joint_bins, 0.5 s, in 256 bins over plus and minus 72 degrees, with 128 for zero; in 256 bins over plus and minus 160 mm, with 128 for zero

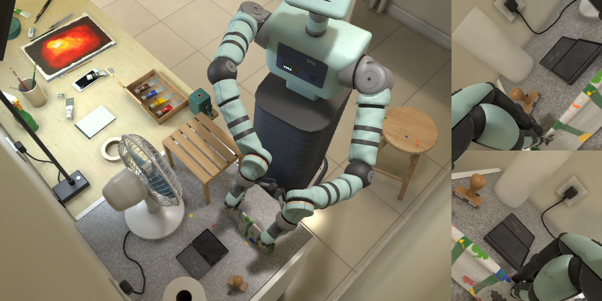R joints 110 11 -109 62 100 -73 117, 590 64 981, 1 0 -100, 97 -24 1, 0, tips 12 31 105, 18 39 105, 2 39 105. L joints 52 30 -15 81 65 -98 40, 628 210 981, -1 0 -100, -97 25 1, 0, tips 10 -33 105, 18 -37 104, 3 -40 105. Torso joints 280. Base. Camera 994 327 2171, -41 -30 -86, -57 82 -1

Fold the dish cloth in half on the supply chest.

133 124 120 150 123 129 156 0 128 128 128 128 128 128 128 128 128 105 134 130 155 128 126 135 0 128 128 128 128 128 128 128 128 128 128 128 128 128
